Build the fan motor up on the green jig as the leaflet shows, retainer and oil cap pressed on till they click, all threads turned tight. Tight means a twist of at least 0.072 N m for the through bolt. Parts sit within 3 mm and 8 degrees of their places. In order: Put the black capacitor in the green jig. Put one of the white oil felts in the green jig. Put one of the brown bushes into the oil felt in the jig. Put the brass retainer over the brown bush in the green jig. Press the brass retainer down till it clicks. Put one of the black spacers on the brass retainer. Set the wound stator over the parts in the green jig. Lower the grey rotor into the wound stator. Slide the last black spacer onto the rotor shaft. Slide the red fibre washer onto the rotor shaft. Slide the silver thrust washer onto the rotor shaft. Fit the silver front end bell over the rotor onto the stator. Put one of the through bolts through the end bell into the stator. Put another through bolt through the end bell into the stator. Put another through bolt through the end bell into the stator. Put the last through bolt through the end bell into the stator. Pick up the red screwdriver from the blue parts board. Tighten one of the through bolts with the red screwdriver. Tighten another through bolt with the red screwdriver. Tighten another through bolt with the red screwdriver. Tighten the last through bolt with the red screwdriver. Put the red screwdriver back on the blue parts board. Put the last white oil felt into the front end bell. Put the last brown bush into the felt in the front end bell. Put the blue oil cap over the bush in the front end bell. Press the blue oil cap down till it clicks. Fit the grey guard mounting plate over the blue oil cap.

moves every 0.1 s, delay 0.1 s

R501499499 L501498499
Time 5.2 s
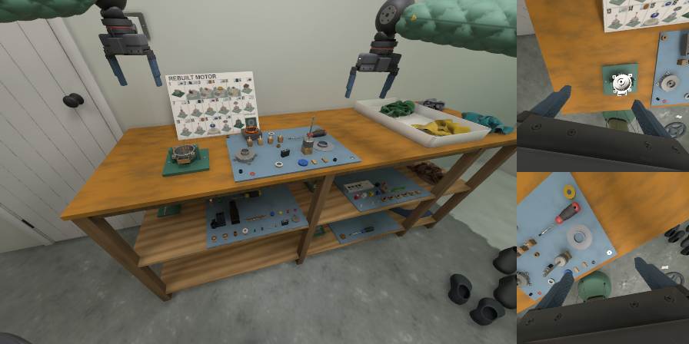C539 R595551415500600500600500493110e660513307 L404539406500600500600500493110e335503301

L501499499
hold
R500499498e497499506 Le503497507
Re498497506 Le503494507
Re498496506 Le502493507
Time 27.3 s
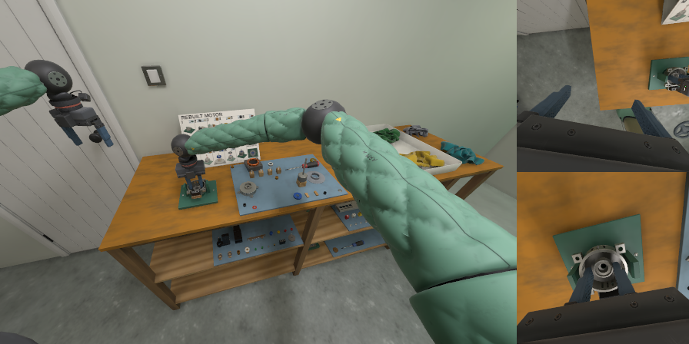C539 R429645396500600500597500525036e547552362 L351586390500600500600500493110e311546270

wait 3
R501491498
R501482499
R503469503
R508463509e498487499
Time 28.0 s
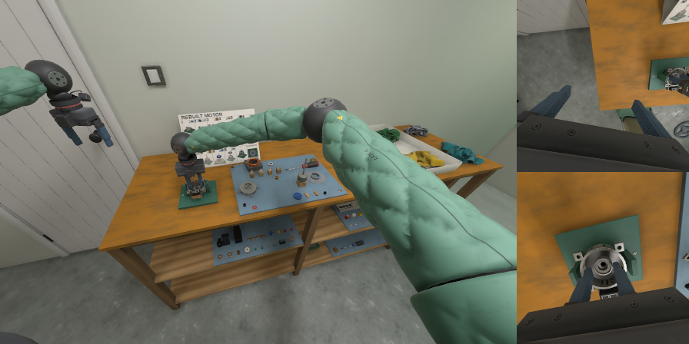C539 R429642396500600500597500525036e547550362 L351587390500600500600500493110e311546270

R519470525e503492500
R529484540500500500494e507502501
R534496548
R534500550
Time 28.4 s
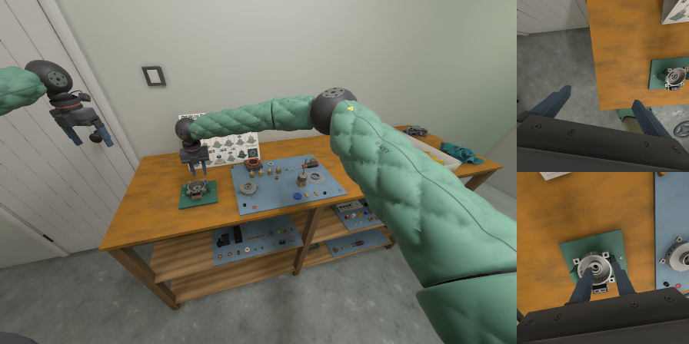C539 R436631406500600500597500525030e552545362 L351587390500600500600500493110e312546271

R534503549
R534502548
R534502547
R533503546
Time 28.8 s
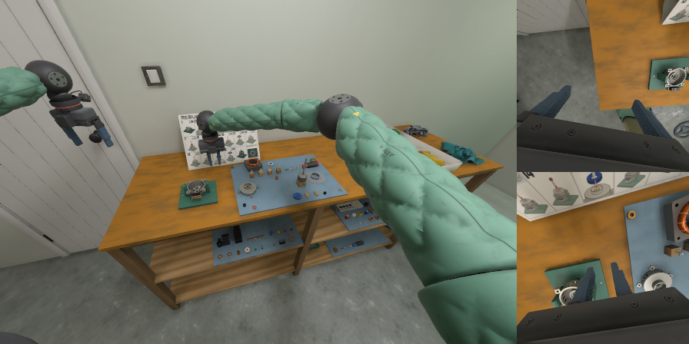C539 R449632426500600500597500525030e557549362 L350587390500600500600500493110e311546270

R532509544
R528515539
R518518525
R509517511
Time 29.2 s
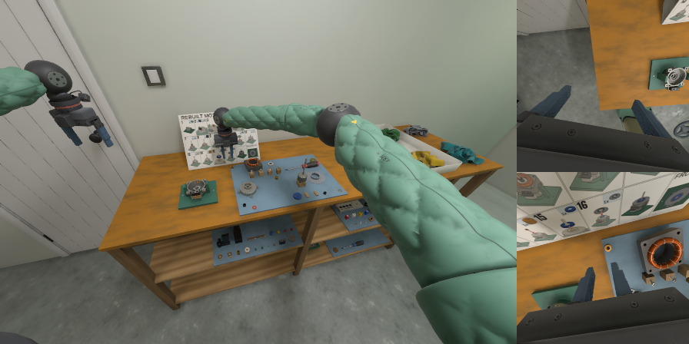C539 R461636445500600500597500525030e557555363 L350587390500600500600500493110e311546270

R502508501
hold
hold
hold
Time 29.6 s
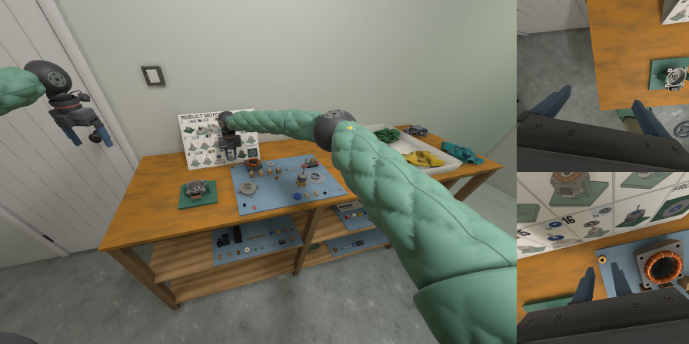C539 R463641447500600500597500525030e556559362 L350587390500600500600500493110e311547270

R501506499
R500513498
R500522497
R500525498
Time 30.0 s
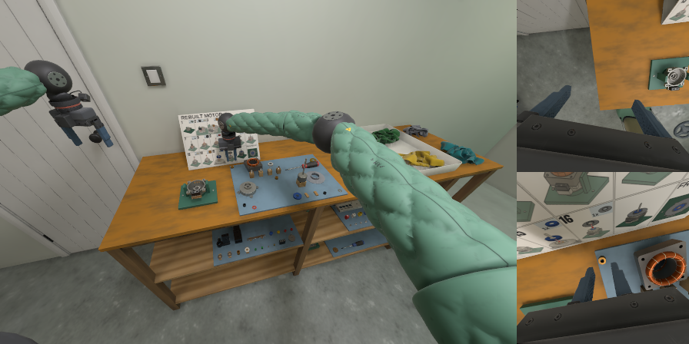C539 R463644448500600500597500525030e555560363 L350587390500600500600500493110e311546270

R500522498
R501515498
R501505499
hold
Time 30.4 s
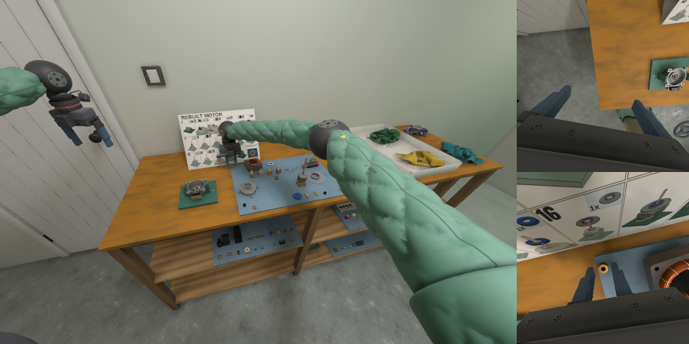C539 R463653447500600500597500525030e554566362 L350587390500600500600500493110e311547270

hold
hold
R501499498500500500479
hold
hold
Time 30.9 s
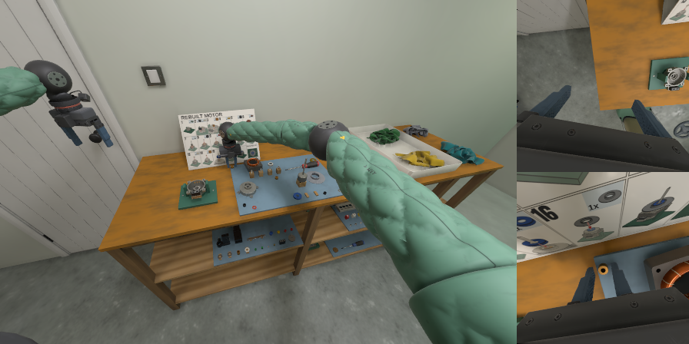C539 R463654447500600500597500525030e554566362 L350587390500600500600500493110e311547270

hold
R501498499
hold
R501494499
R501487498e487499499
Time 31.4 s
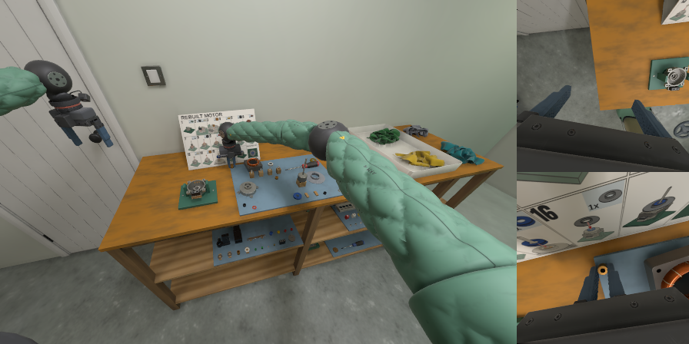C539 R463654447500600500597500525017e554566362 L350587390500600500600500493110e311546270

R497478492
R489470480499500500500
R480471467497500500500
R473476457496500499500
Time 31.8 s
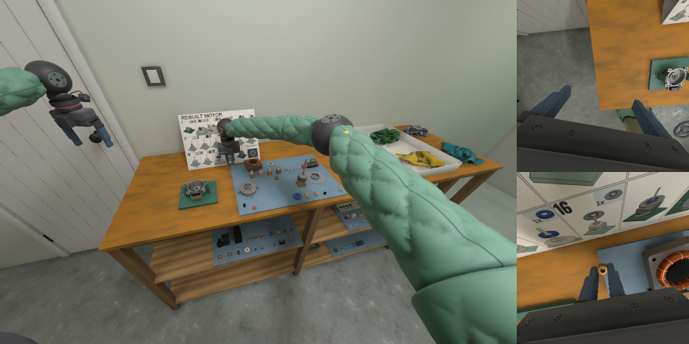C539 R461647444500600500597500525017e555561362 L350587390500600500600500493110e311547270

R470482452496500499500
R469484450496500499500
R468484449496500499500e479494498
R469484449496500499500e476493498
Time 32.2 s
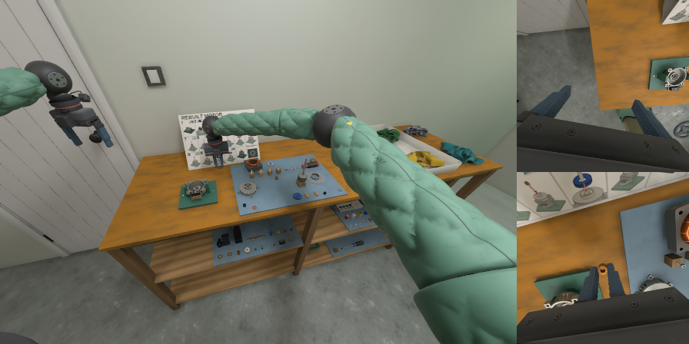C539 R449639426502600495597500525017e554555363 L350587390500600500600500493110e311547270

R468484448495500499500
R469485450495500500500
R472497455496500500500
R479514465
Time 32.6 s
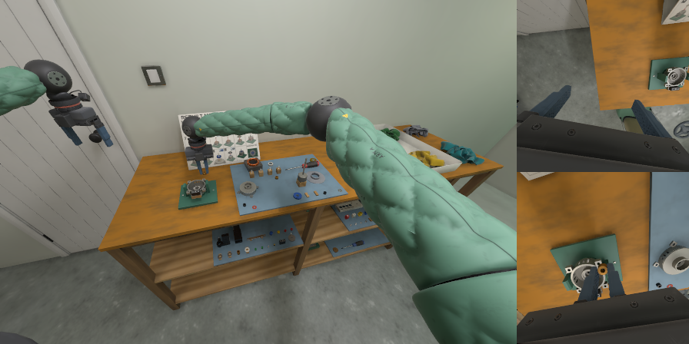C539 R436633405503599489597500525017e549549362 L351586390500600500600500493110e311546270

R488524478498500500500
R495523490
R500515497
hold
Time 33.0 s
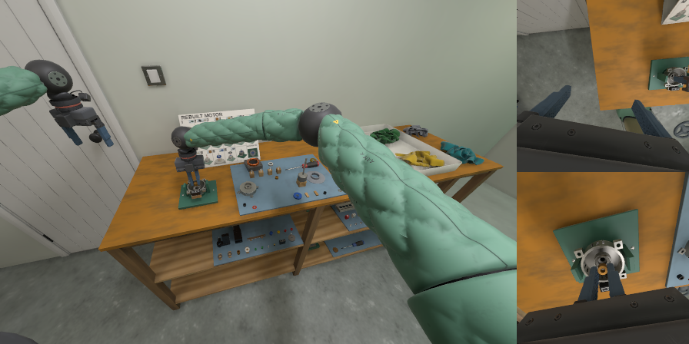C539 R429641395503599486597500525017e544554362 L351586390500600500600500493110e312546271

hold
hold
hold
R501500499
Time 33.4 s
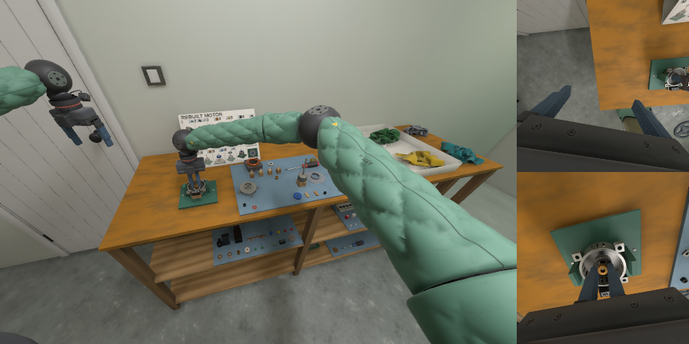C539 R429643395503599486597501525017e544555362 L351586390500600500600500493110e311546270

R501502499
R501503499
R501502499
R501501500
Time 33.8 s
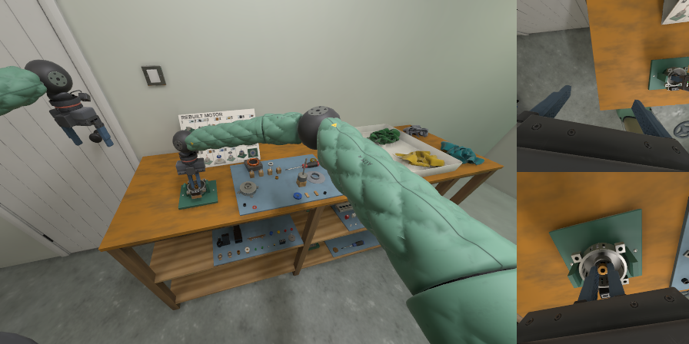C539 R429644395503599486597501525017e544556362 L351586390500600500600500493110e311546270

hold
R500499501
R500499501501500500500
R501499500505500501500
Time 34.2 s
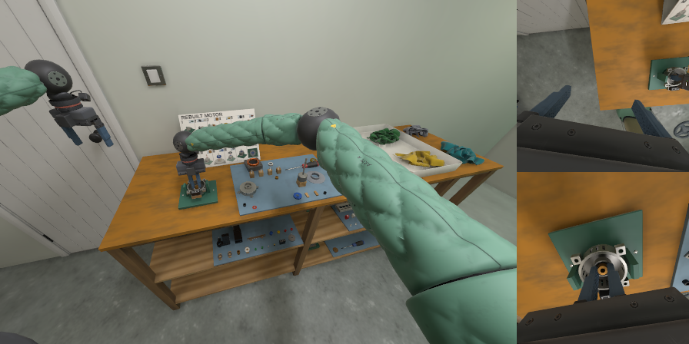C539 R429644396503599486597501525017e544557362 L351586390500600500600500493110e311546270

R501500499509500502500
R501500498510500502500
R501499498508500502500
R501499498505500502500
